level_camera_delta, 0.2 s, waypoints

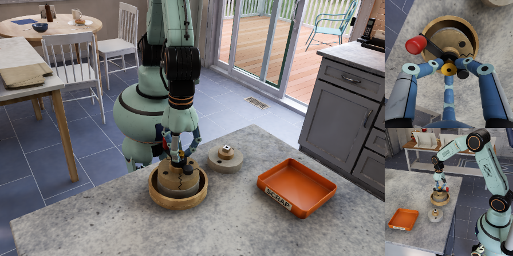R -13 483 635, 0 100 0, 74 0 -67, 24, tips 0 -20 147, 17 11 146, -17 10 147. Base. Camera 617, 3 53 84, 100 -5 0

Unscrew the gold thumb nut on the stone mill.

R500499501500399500486t500510496i489491494m512493494 B499500500
